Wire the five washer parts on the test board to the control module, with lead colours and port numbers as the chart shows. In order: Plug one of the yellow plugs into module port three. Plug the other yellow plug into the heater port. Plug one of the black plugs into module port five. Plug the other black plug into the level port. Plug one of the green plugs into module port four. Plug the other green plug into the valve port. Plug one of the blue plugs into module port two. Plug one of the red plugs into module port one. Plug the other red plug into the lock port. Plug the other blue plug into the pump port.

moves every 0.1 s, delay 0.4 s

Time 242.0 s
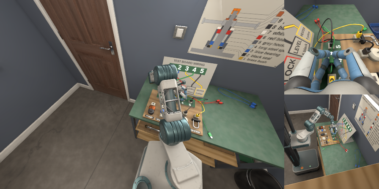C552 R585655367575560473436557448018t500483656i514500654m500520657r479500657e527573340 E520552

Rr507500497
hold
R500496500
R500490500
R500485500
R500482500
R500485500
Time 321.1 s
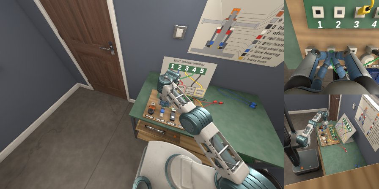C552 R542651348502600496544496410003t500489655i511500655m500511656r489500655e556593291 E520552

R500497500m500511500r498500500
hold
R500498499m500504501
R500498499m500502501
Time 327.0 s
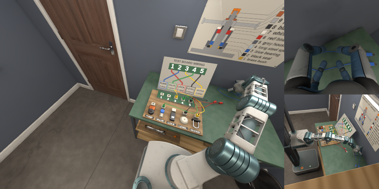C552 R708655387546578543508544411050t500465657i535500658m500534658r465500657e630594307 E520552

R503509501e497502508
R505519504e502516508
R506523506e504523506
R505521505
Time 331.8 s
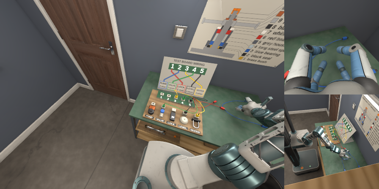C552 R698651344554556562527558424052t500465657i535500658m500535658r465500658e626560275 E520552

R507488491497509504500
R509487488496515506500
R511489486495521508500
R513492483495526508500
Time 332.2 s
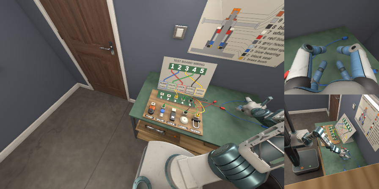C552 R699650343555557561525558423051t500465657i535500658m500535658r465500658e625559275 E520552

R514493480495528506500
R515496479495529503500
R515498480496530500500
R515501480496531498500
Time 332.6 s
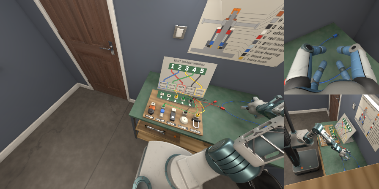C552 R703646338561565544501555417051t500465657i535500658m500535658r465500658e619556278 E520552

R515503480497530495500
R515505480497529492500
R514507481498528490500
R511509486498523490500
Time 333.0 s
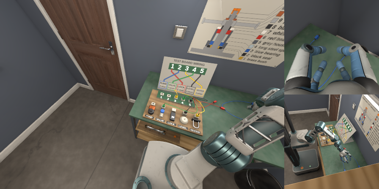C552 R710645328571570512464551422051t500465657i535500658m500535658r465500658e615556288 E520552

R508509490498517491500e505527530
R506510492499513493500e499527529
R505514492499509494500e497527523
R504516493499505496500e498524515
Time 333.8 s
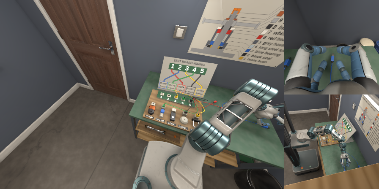C552 R719652315577555467437559450051t500465657i535500658m500535658r465500658e618576314 E520552

hold
hold
hold
R501502500500501500500i499500500m500498500r502500500
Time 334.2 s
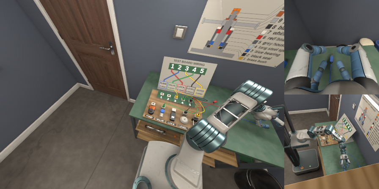C552 R720654314577554466437560451051t500465657i535500658m500535658r465500658e618579316 E520552

R509513497500505500500t500504501i495500500m500494500r506500500
R516523494500509500500
R512518495500507500500t500505500i495500500m500494500r506500500
R504506498t500506500i495500500m500495500r505500500
Rt500504498i495500498m500495498r505500498
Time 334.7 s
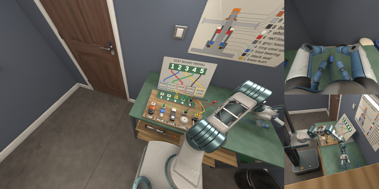C552 R720654314577553465436560452051t500465657i534500658m500534658r466500658e619580316 E520552

R500501500t500503500i497500500m500498500r502500500
R501510500t500503499i495500499m500495498r505500498
R500517500t500503501i497500501m500497501r504500501
R500515500t500504500i496500500m500496500e500513503
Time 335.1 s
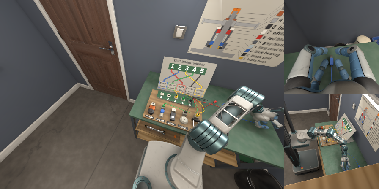C552 R724660312574554459433560457037t500471658i528500658m500528658r473500658e624591318 E520552

Rt500504501i497500501m500497501r503500501
R499501501t500505500i496500500m500496500r504500500
Rt500501500i499500500m500499500r502500499
Rt500502498i496500498m500495497r506500497
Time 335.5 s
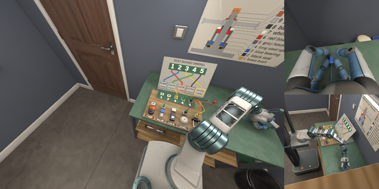C552 R724665312574554459432560457030t500475657i524500657m500523657r477500657e624593318 E520552

Rt500502498i496500497m500494497r507500496
Ri496500498
R500498500
R500490500r505500498
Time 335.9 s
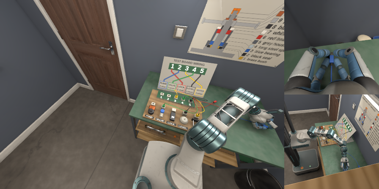C552 R724666312574553459433560457024t500479657i520500657m500522658r479500658e623595319 E520552

R499481500
R499474500
R500474500
R500484499
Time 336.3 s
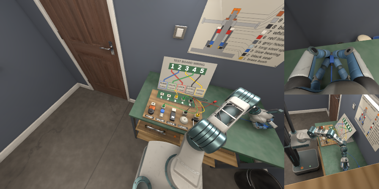C552 R724665312574553459433560457021t500481656i517500655m500521657r480500657e623595318 E520552

R500494499
hold
hold
hold
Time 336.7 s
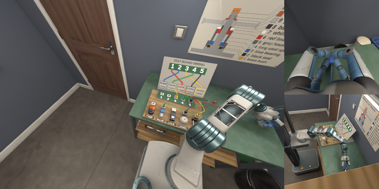C552 R724655312574553459433560457021t500481656i517500655m500521657r480500657e622588318 E520552

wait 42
R491488495498499501500
R482475489496497503500
R473464485493493506500
R469460481489490509500
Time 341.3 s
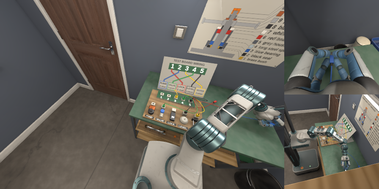C552 R724655312574553459433560457021t500481656i517500655m500521657r480500657e621588317 E520552

R462459478486488512500
R455461475484487513500
R448470474484486513500
R444481472484486512500
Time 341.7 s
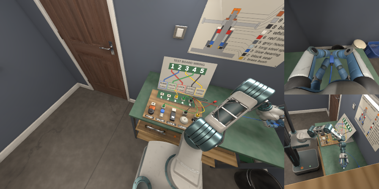C552 R715644307574555460433552447021t500481656i517500655m500521657r480500657e615576314 E520552

R441490471484485512500
R440495471484485513500
R439497472485485513500
R439498472485485512500
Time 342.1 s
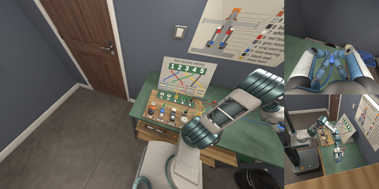C552 R695629297572558463440526425021t500481656i517500655m500521657r480500657e597556304 E520552

R438498474485485512500e438494478
R438499478485485512500e433498485
R437498484485485511500e431501492
R439498490486485510500e432502496
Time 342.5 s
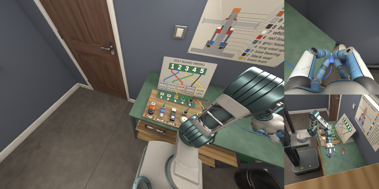C552 R669627285571562466457499410021t500481656i517500655m500521657r480500657e574546292 E520552

R437498496486484511500e435502493
R435499501485484511500e439501484
R435499508485483510500e448500474
R435499514485483510500e459499466
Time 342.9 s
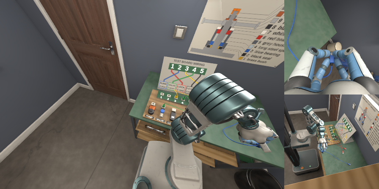C552 R643627276569565468481474405021t500481656i517500655m500521657r480500657e546545285 E520552

R437499518485483511500e471498464
R437500521486483511500e482498466
R439500526486483510500e492497474
R441500531486482509500e498498487
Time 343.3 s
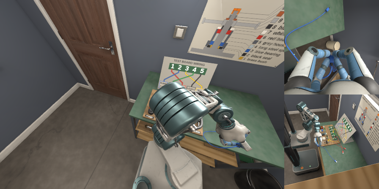C552 R615626278567569472510453412021t500481656i517500655m500521657r480500657e519545278 E520552

R447502539486482509500e500500503
R452503546486481509500e500502519
R461503554486481509500
R470503560487481509500
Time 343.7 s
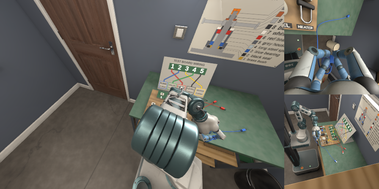C552 R589626288564572474539440430021t500481656i517500655m500521657r480500657e510545263 E520552

R478504564487481509500
R482505566487480508500
R484505566488480508500
R485504566488480508500
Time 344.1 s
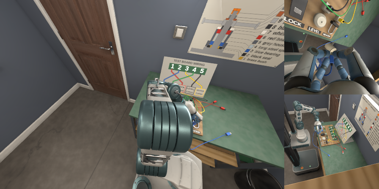C552 R570627308562575477563435457021t500481656i517500655m500521657r480500657e509545268 E520552

R486504567488480507500
R485505567488479507500
R485509566489479507500
R487514563489479507500
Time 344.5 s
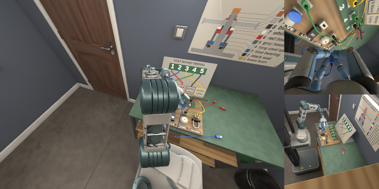C552 R562628335559578480578438490021t500481656i517500655m500521657r480500657e510549290 E520552

R491525551490480506500
R495536535492483505500
R498536519495488503500e498516512
R500531509498494502500
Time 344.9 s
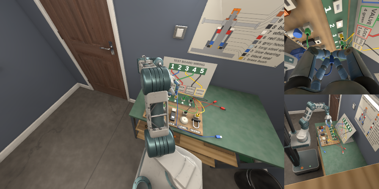C552 R555631363557581484582448525021t500481656i517500655m500521657r480500657e511557313 E520552

R500519504
R500508502
hold
hold
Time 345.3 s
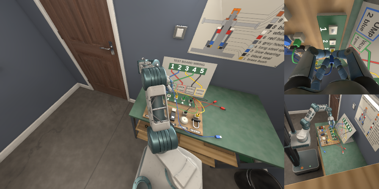C552 R553645376556582486577456547021t500481656i517500655m500521657r480500657e511567326 E520552

hold
hold
hold
hold
hold
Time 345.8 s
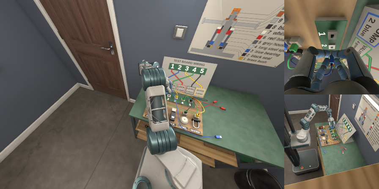C552 R553649376555582487577457547021t500481656i517500655m500521657r480500657e511568327 E520552

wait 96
R501504501497499501500
R501509503494498501500
R501511503494498501500
R500511501
R500508500499500500500
R500506500
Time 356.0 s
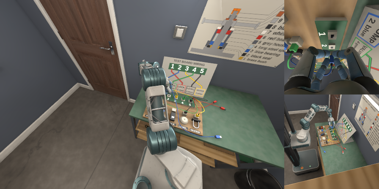C552 R553649377555583486577458548021t500481656i517500655m500521657r480500657e511569328 E520552

R500506500
R500507500
R500505500
hold
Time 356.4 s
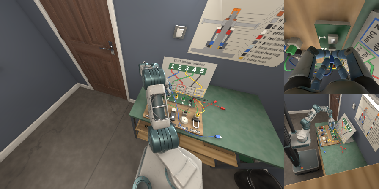C552 R554654377554582482576461552021t500481656i517500655m500521657r480500657e512572332 E520552

hold
hold
hold
hold
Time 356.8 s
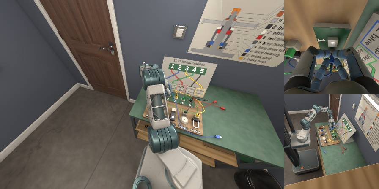C552 R554656377554582482576461552021t500481656i517500655m500521657r480500657e512573332 E520552

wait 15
R501501500500500501500
R501502500t500505498i493500496m500488494r513500494
R501501500500500501500t500512494i483500490m500477487r523500487
Rt500516491i476500485m500470482r530500482
R501501500500500502500i482500488m500471482r529500482
Rt500504498i493500496m500479488r522500488
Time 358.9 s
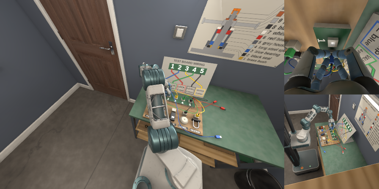C552 R554656377554582482576461552021t500481656i517500655m500521657r480500657e512573332 E520552

Rt500497501i503500501m500487494r513500494
Rt500491504i511500505m500496499r504500499
R500502500t500490504i513500506m500498500r502500500
R500503500t500493503m500498499r502500499
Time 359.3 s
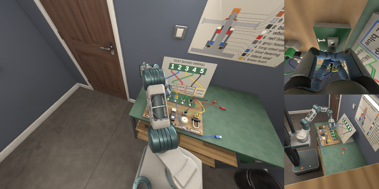C552 R554656377553583482577462552011t500489652i506500650m500519656r482500656e512573332 E520552

R501504500t500504498i495500497m500486493r514500493
R501505500t500515492i480500488m500474485r526500485
Rt500518490i474500484m500470481r530500481
R500504500t500512493i482500488m500471482
